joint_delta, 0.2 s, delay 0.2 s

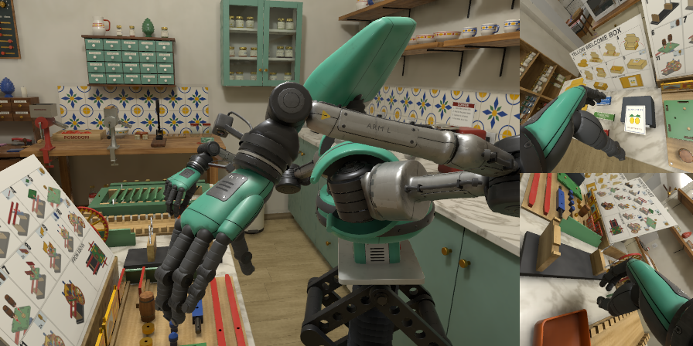R joints 58 34 -39 99 76 -70 -38, 554 -56 961, 26 13 -96, 20 96 19, 17, tips 15 31 125, 24 63 125, 6 63 126, -10 40 66, -21 39 59. L joints 77 143 -50 125 93 -75 47, 235 567 1130, 1 0 -100, -57 -82 -1, 96, tips 15 12 123, 21 -106 124, 4 -106 125, -13 -107 122, -28 -104 102. Torso joints 231. Base. Camera 105 936 1366, 19 -95 -25, -98 -20 2

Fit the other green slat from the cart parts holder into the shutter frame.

R612337394387484399487499t500500500i500499500m500500500r500500499l501500500 L501500500500501500499500 B500500500
